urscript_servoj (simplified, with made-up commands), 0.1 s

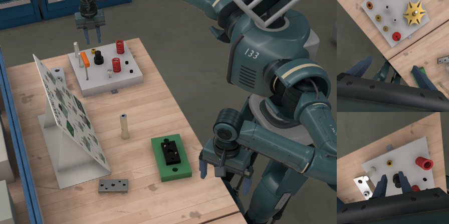R joints 88 70 -92 58 -88 87 -93, 462 -595 115, -1 0 -100, -99 17 1, 32. L joints 102 83 -81 121 -77 106 -98, 338 360 245, 0 -2 -100, 66 -75 1, 110. Torso joints 431. Base. Camera 769 1204 1343, -24 -70 -67, -94 34 -3
right: servoj([1.5393, 1.2159, -1.6103, 1.0042, -1.5418, 1.5211, -1.6169])
right: rq_move(180)
left: servoj([1.7802, 1.4405, -1.4169, 2.1095, -1.3383, 1.8572, -1.7163])
left: rq_move(0)
set_torso([0.431])
set_base([0.000, 0.000, 0.0000])

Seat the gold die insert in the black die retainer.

right: servoj([1.4929, 1.1708, -1.6114, 0.8746, -1.5271, 1.4749, -1.7036])
set_base([0.000, 0.000, 0.0001])
